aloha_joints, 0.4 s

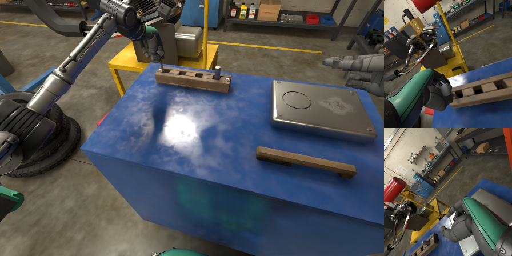R joints 25 44 -10 122 -137 54 -74, 572 -174 195, 48 84 -24, 81 -53 -25, 14, tips 15 26 124, 15 68 126, 7 43 74, -10 40 66, -22 39 60. L joints 59 42 -33 83 41 -73 37, 664 303 97, 13 -15 -98, -96 -25 -9, 5, tips 15 -38 122, 21 -64 124, 4 -53 124, -13 -55 122, -28 -57 109. Torso joints 261. Camera 124 22 414, 62 20 -76, 27 -96 -3
[1.024, 0.731, -0.575, 1.446, 0.710, -1.268, 0.641, 0.05, 0.015, -0.038, 0.122, 0.021, -0.064, 0.124, 0.004, -0.053, 0.124, -0.013, -0.055, 0.122, -0.028, -0.057, 0.109, 0.442, 0.775, -0.170, 2.125, -2.393, 0.936, -1.297, 0.15, 0.015, 0.026, 0.124, 0.015, 0.068, 0.126, 0.007, 0.043, 0.074, -0.010, 0.040, 0.066, -0.022, 0.039, 0.060, 0.261]

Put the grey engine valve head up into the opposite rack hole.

[1.024, 0.730, -0.575, 1.445, 0.709, -1.268, 0.641, 0.05, 0.015, -0.037, 0.122, 0.021, -0.065, 0.124, 0.004, -0.054, 0.124, -0.013, -0.056, 0.122, -0.028, -0.058, 0.109, 0.443, 0.775, -0.171, 2.125, -2.393, 0.937, -1.297, 0.15, 0.015, 0.026, 0.124, 0.015, 0.067, 0.126, 0.007, 0.043, 0.074, -0.010, 0.040, 0.066, -0.021, 0.039, 0.060, 0.261]
